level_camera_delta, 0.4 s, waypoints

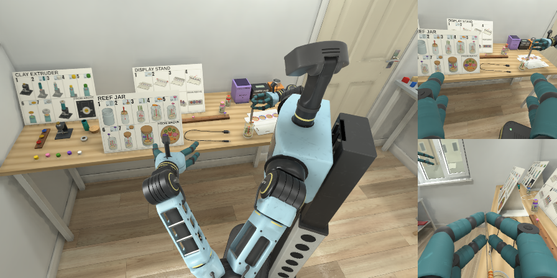R 257 707 1051, -93 13 -34, -32 11 94, 0, tips 18 -9 130, 19 5 130, -19 8 131, -19 -8 131. L -89 554 544, 4 38 92, 100 -10 0, 112, tips 19 66 131, 19 -66 131, -19 -66 131, -19 66 131. Base. Camera 1771, 2 68 74, 100 -3 0

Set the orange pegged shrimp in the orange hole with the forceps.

R499533500500500500500t500507498i500488494m500489495r500512494 L500500500 B500500500
